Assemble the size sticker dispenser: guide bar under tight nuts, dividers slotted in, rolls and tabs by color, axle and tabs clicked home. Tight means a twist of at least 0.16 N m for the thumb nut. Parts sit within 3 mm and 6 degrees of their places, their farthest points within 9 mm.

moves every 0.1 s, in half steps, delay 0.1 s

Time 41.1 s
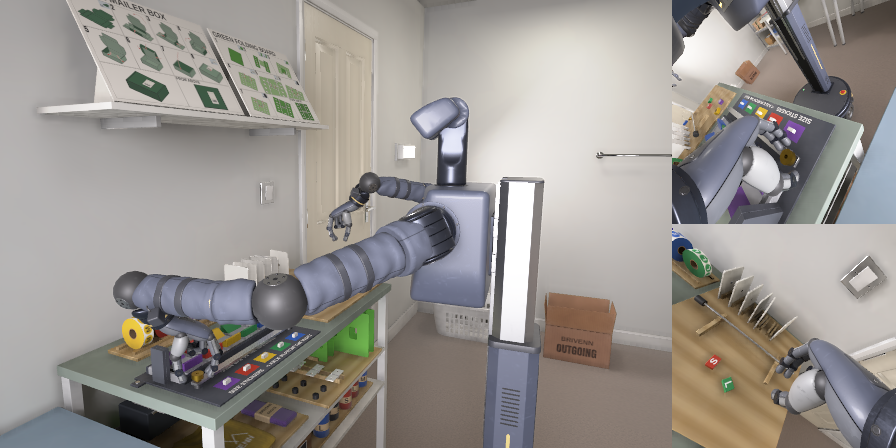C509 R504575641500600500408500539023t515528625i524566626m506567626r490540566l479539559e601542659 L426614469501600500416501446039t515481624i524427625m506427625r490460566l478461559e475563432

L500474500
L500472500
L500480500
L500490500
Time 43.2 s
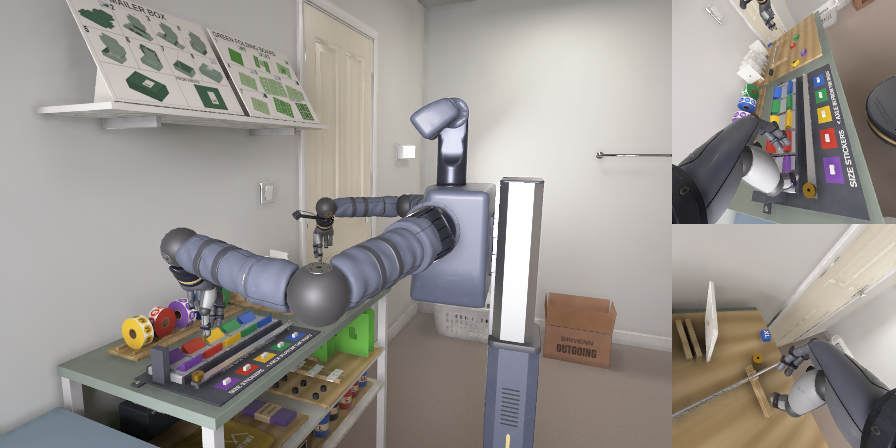C509 R483598663500600499492501600033t514523625i524571626m506571626r490540566l479539559e564550657 L432591479499600500502500400038t515480624i524427625m506427625r490460566l478461559e493552409

R465540537500554500500 L513474519503446499500
R467536535500552500500 L511474518502446501500
R476530528502542501500 L511472518500444500500
R484522518502528501500 L513472519500444500500
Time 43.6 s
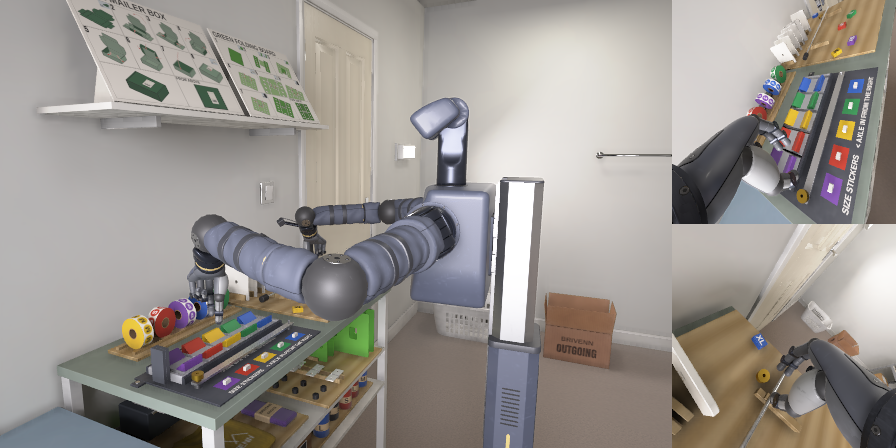C509 R475607671500600499532501595033t514523625i524571626m506571626r490540566l479539559e548554649 L435585483499600500541501409038t515480624i524427625m506427625r490460566l478461559e498548405

R490512511500516500500 L515472520500444500500
R496504507500508500500 L513472519500444500500
L511472518500446500500
L509476516500450500500
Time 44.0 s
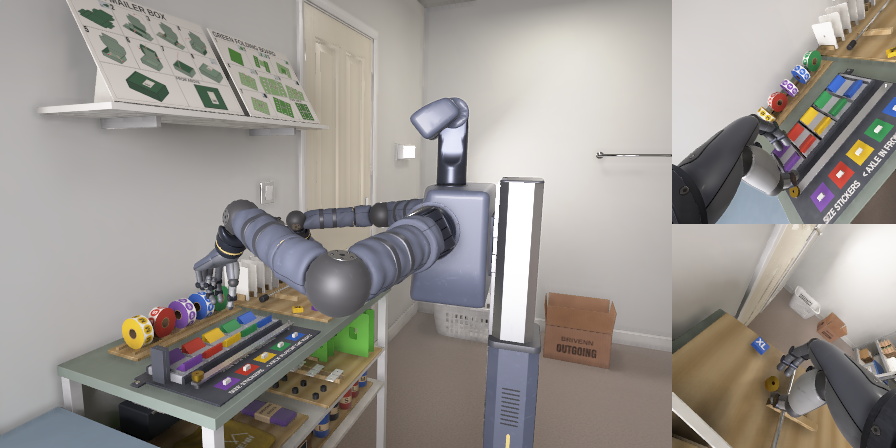C509 R473610674500600499546500589033t514523625i524571626m506571626r490540566l479539559e541556645 L437580487499600500574500433038t515480624i524427625m506427625r490460566l478461559e499547404

L508482513501460498500
L505486510501472498500
L503492505500484500500
L503496503500494500500
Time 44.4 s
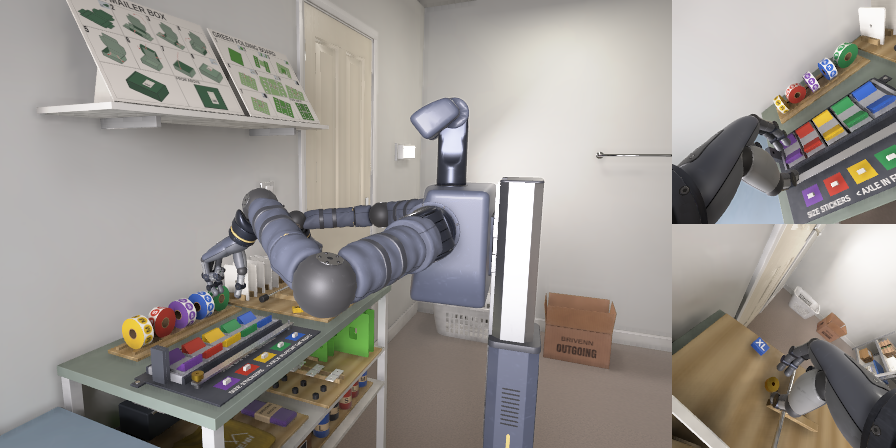C509 R473610674500600500546500589033t514523625i524571626m506571626r490540566l479539559e541556645 L439575489500600500591500458038t515480624i524427625m506427625r490460566l478461559e494548408

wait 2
L500500500500500500500
hold
R500502500
R500514500
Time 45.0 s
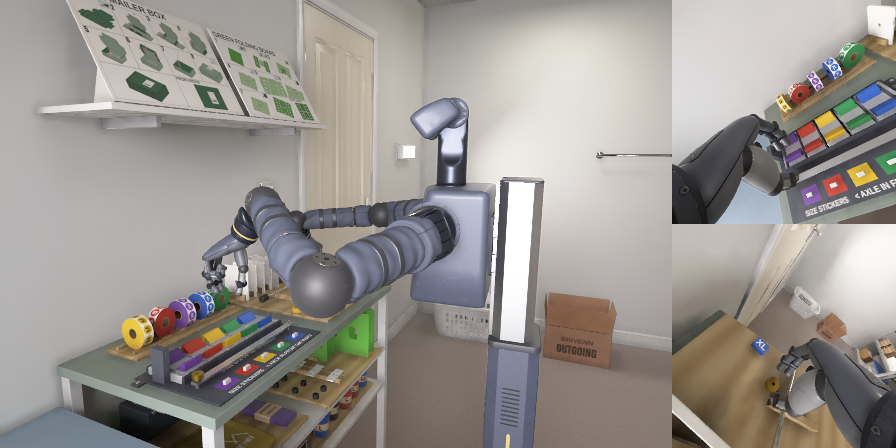C509 R473610674500600500546500589033t514523625i524571626m506571626r490540566l479539559e542556645 L439575490499600500592500461038t515480624i524427625m506427625r490460566l478461559e493548409

R499526502
R499532502
R500528500
R500518500
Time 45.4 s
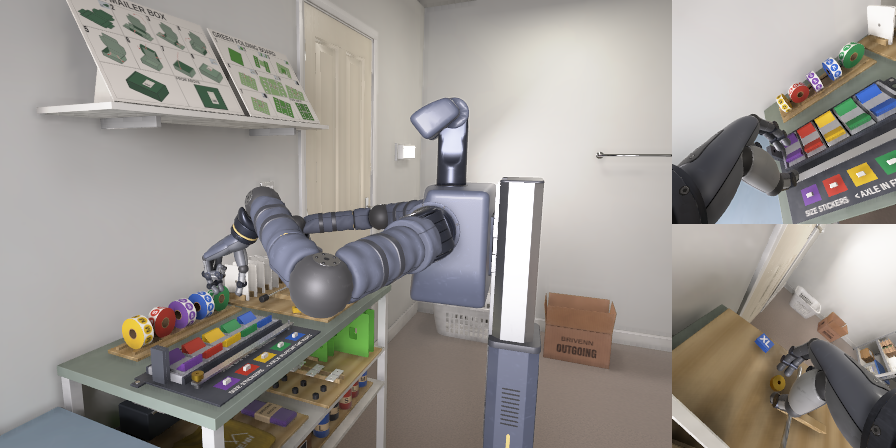C509 R473614674500600500546500589033t514523625i524571626m506571626r490540566l479539559e541558644 L439575490499600500592500461038t515480624i524427625m506427625r490460566l478461559e493548409

R500508500
hold
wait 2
Rt500508500i500494500m500494500
hold
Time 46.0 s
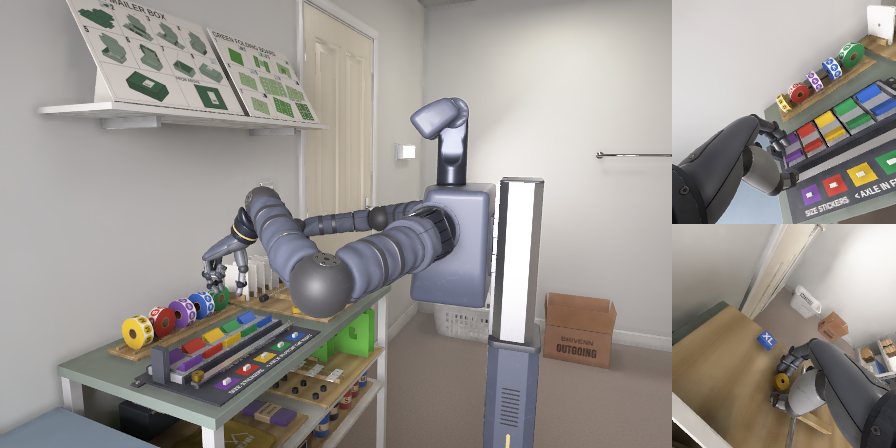C509 R473617674500600500546500589033t515523625i524571626m506571626r490540566l479539559e541559644 L439575490500600500592500461038t515480624i524427625m506427625r490460566l478461559e493548409

Rt500508500i500494500m500494500
Rt500507499i500494499m500494499
Rt500501499m500499499
Rt501510497m500496498r500500499l500500499
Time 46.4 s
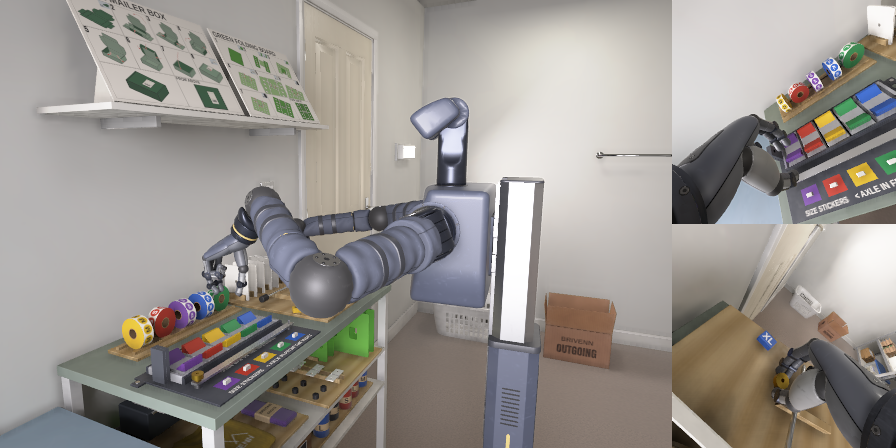C509 R473617674500600500546500589019t515530625i524564626m506564626r490540566l479539559e541559644 L439575490500600500592500461038t515480624i524427625m506427625r490460566l478461559e493548409

Rt502519494i499493498m500493497r500500497l500500497
Rt503525491i498490496m500490496l501500497
Rt502522492i498489496r500500497
Ri498488496r500500497l501501498
